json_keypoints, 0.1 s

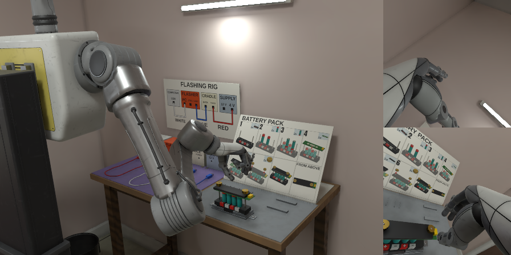R 441 -379 170, 22 -15 -96, 80 -54 26, 34, tips 14 26 134, 26 76 135, 7 76 135, -11 44 71. L 514 351 608, 81 -56 17, -47 -80 -36, 104, tips 9 10 133, 25 -112 135, 7 -113 135, -11 -113 131. Base. Camera -581 -920 662, 79 56 -27, 56 -82 -6
{"right": {"points": [415.0, -360.8, 285.5, 419.5, -364.4, 162.6, 462.4, -393.8, 176.9], "thumb": [14.5, 25.6, 133.8], "index": [25.8, 75.7, 135.2], "middle": [6.9, 75.7, 135.4], "ring": [-10.7, 43.8, 71.4]}, "left": {"points": [416.7, 418.3, 587.4, 484.8, 301.7, 585.6, 543.4, 400.9, 630.7], "thumb": [8.8, 9.9, 133.1], "index": [24.9, -112.5, 134.8], "middle": [6.5, -112.5, 135.3], "ring": [-11.4, -113.2, 131.3]}, "base": [0.0, 0.0, 0.000]}

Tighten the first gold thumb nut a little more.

{"right": {"points": [373.6, -345.7, 312.7, 399.8, -359.8, 193.3, 442.6, -382.5, 217.7], "thumb": [14.9, 25.2, 133.8], "index": [25.9, 76.1, 135.2]}, "left": {"points": [416.5, 418.1, 587.3, 484.7, 301.5, 585.5, 543.3, 400.7, 630.6]}, "base": [0.0, 0.0, 0.001]}
